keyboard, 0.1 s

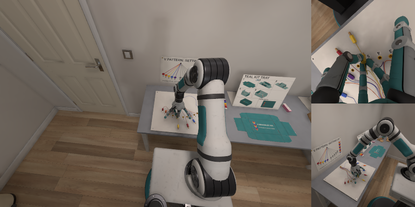R 183 818 469, 5 95 -31, 8 31 95, 9, tips 0 -11 146, 101 -32 139, 9 11 146, -7 10 146, -96 -31 142. Base. Camera 1703, 0 81 59, 100 0 0

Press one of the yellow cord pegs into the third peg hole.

> a11 r1 w10 i4 e1 x3 index -1 1 1 little 1 1 1
